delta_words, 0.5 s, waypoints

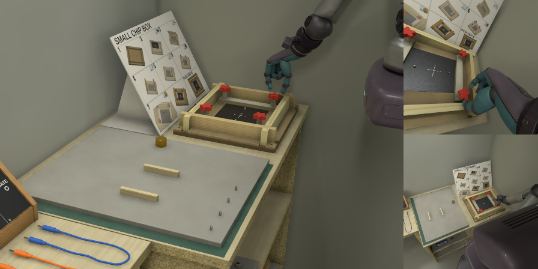R 253 535 1570, 1 100 -1, -69 1 72, 20, tips 15 22 124, 15 72 126, 7 43 74, -10 40 66, -22 39 60. Base. Camera 630, 2 41 91, 100 -4 0

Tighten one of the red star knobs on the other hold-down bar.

R left 1 down 16 away 2 ccw 2 open 1t500500500i500500499m500500501r500500500l500500500 B499501500
